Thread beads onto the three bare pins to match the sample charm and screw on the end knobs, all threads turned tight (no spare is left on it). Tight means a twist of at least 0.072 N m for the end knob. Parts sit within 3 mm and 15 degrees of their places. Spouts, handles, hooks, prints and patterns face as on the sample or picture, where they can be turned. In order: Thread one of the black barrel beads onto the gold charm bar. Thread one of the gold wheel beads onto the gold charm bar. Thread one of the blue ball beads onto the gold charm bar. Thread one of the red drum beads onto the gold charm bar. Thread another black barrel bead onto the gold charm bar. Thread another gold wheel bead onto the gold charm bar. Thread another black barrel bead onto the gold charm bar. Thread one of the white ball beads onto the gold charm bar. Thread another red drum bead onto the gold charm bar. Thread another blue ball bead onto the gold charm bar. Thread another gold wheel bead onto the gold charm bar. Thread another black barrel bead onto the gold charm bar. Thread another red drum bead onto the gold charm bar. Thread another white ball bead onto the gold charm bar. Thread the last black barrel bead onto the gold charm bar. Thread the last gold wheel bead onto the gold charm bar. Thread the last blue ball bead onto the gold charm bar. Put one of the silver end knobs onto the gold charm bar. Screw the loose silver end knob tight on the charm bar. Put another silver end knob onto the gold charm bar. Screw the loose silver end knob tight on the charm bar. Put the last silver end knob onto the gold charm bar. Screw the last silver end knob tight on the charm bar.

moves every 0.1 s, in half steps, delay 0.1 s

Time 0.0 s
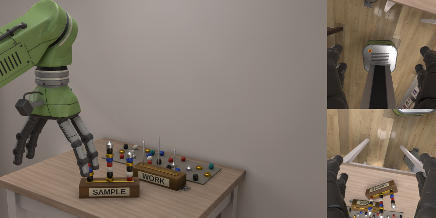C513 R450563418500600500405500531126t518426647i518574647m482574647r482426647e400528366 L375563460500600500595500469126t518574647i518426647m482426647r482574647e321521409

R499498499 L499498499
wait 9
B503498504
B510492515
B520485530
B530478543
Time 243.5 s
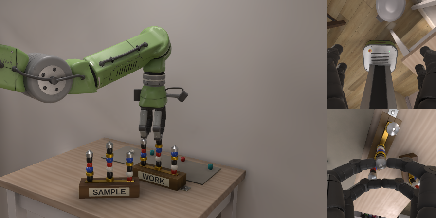C513 R495573490500600500476500403014t518485630i518515630m482507627r482494627e438526439 L359563510500600500598500519126t518574647i518426647m482426647r482574647e336522440

R509498511500610500500t500503499i500494498m500502501r500498501
R510498510499608499500t500502499i500496498m500503501r500497501
R511498506499608499500i500497498m500503501r500497501
R514498503501608499500t500501499m500503501r500497501
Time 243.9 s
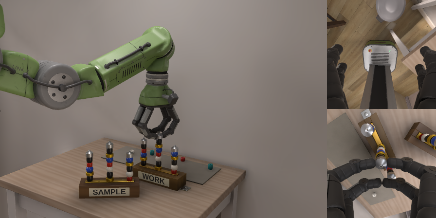C513 R497574493500600499412500452015t518485631i518515631m482509628r482492628e442530442 L359563510500600500598500519126t518574647i518426647m482426647r482574647e336522439

R516498501501610499500i500497499m500503501
R515498496500610500500
R515498493500608500500t500503499i500496498m500499500r500501500e513504507
R514498491500608500500i500494497m500497499r500502499e509496503
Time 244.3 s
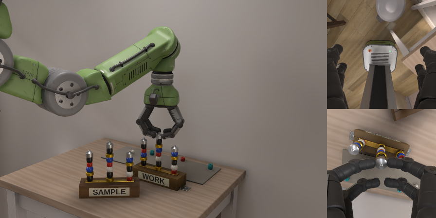C513 R501574493500600500406500533015t518484630i518516631m482512629r482490629e445534445 L359563510500600500598500519126t518574647i518426647m482426647r482574647e336522439

R510498487500608500500t500504499i500493497e506496500
R508498483500608500500e503500497
R505498483501610499500i500494498e501500496
R503498483500604497500t500502498e499498496
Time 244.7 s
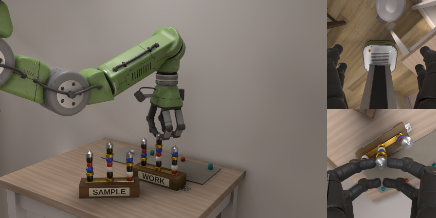C513 R503574491500600500461500592014t518485631i518515631m482509628r482491628e446533444 L359563510500600500598500519126t518574647i518426647m482426647r482574647e336522439

R501498487500572500500t500502499i500495498m500501501r500499501e500498497
R500498492500538500500i500497498e503502500
R499498496500518500500t500501500i500499499m500501500r500499500
Rt500500501i500501500
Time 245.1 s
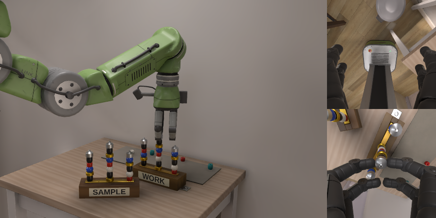C513 R504574489500600500507500600015t518484631i518515631m482510629r482491629e446534443 L359563510500600500598500519126t518574647i518426647m482426647r482574647e336522439

Rt500499500i500501500m500501499r500499499
R499498496500500500500t500498500i500502500m500502500r500498500
Rt500497499i500502500m500503500r500497500
Rt500495500i500506500m500508501r500492501
R499498499t500497499i500504499m500508501r500492501
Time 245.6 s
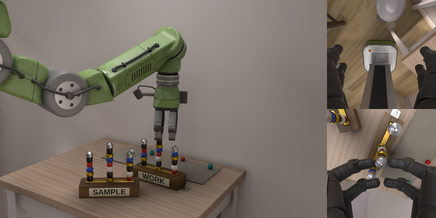C513 R504574489500600500508500600020t518482631i518518631m482511628r482489628e446534443 L359563510500600500598500519126t518574647i518426647m482426647r482574647e336522439

Rt500499500i500502500m500507502r500493502
R499498499500492500500
R499498501500478500500
R497498506500444500500
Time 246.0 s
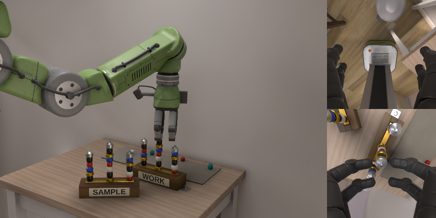C513 R504574489500600499506501600026t518479631i518521631m482519630r482481630e446534443 L359563510500600500598500519126t518574647i518426647m482426647r482574647e336522439

R494498511500410500500r500499500
R492498511500394500500
R489498511501390501500
R486498509501390501500
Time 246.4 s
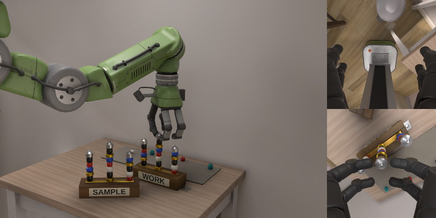C513 R503574491500600499449501586025t518480631i518521631m482520630r482480630e445531444 L359563510500600500598500519126t518574647i518426647m482426647r482574647e336522439

R485498507501390499500
R482498504500392500500
R482498502500392500500
R482498496500390500500
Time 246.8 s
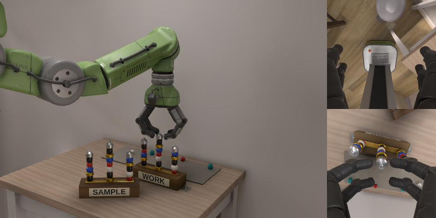C513 R500574493500600500402500519025t518480631i518521631m482520630r482480630e443527443 L359563510500600500598500519126t518574647i518426647m482426647r482574647e336522439

R482498493500390500500
R484498490500392500500e487496490
R486498486501392501500e490504490
R487498485501390501500e490506490
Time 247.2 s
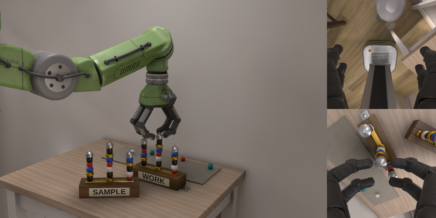C513 R496574492500600500420500440025t518480631i518521631m482520630r482480630e440525441 L359563510500600500598500519126t518574647i518426647m482426647r482574647e336522439

R491498483500390500500e491504492
R496498482500392500500e493502493
R498498482500392500500t500503500i500497500m500498500r500502500e496504493
R500500480500390500500t500505500i500495500m500495500r500505500e496504493
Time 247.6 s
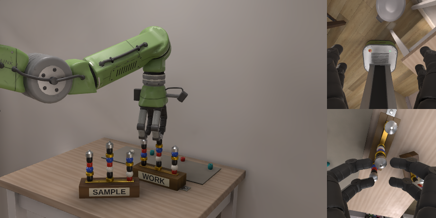C513 R495573489500600500491500400025t518480631i518521631m482520630r482480630e438526439 L359563510500600500598500519126t518574647i518426647m482426647r482574647e337522440

R503498483500394500500t500505500i500494500e497500494
R504496487500424500500t500504500i500494500m500495500r500505500e500496497
R501498493500460500500t500498499i500499499m500499500r500501500e499494499
R500500497500492500500t500503497i500492495m500493496r500507496
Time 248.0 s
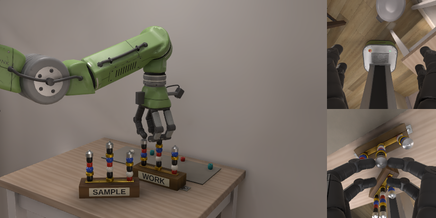C513 R495573486500600500559500420016t518484631i518516632m482515630r482484630e437526437 L359563510500600500598500519126t518574647i518426647m482426647r482574647e337522440

R497500500500516500500t500509494i500485490m500486492r500514492
R494498506500554500500t500512493i500481488m500483489r500517489
R492496511500590500500t500510494i500484491m500490494r500510494
R495496514499606499500t500511495i500484492m500492497r500508497
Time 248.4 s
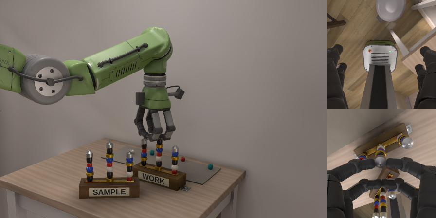C513 R495574487500600500548500412014t518484630i518514629m482506626r482493625e438526438 L359563510500600500598500519126t518574647i518426647m482426647r482574647e336522439

R497496514500608497500t500509496i500486494m500494499r500506499
R502498513501610499500t500508497i500488495m500496500r500504500
R506498511501610501500t500506497i500491496m500499500r500501500
R509498511500610500500t501505497i500493497m500501500r500499500
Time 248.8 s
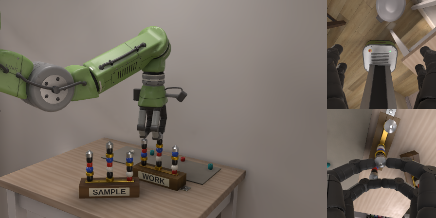C513 R495574490500600500468500405013t518485631i518514630m482506627r482494627e439531440 L359563510500600500598500519126t518574647i518426647m482426647r482574647e336522439

R513500510500610500500t501503498i500495498m500503501r500497501
R513500507500608500500i500496498m500503501r500497501e513500510 Le501502501
R514498503500608500500t500502499m500504501r500496501e511496508
R516498498501608499500i500497499m500503502r500497502e511500508
